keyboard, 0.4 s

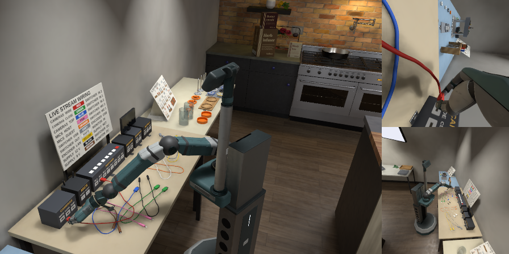R -542 1132 1107, -75 61 25, -34 -3 -94, 6, tips 15 31 124, 15 60 126, 7 44 63. Base. Camera 2043, 2 48 88, 100 -3 0

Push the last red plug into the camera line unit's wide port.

> a5 f10 w1 x6
